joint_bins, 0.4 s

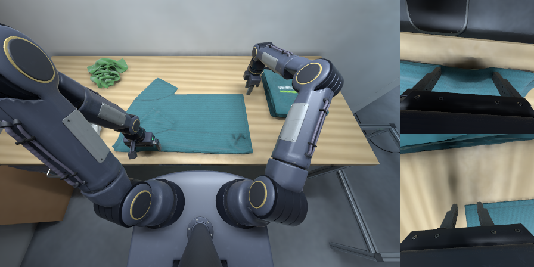R joints 12 60 16 55 -37 69 -79, 636 -264 851, 0 0 -100, -100 1 0, 40. L joints -13 26 -28 136 -27 18 14, 298 252 825, -1 0 -100, 0 100 0, 110. Torso joints 499. Base. Head 0 63. Camera 37 0 1492, 45 0 -89, 0 -100 0

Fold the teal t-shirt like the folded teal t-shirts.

128 128 128 127 128 128 128 92 124 112 138 107 138 161 123 169 128 128 128 128 128 128
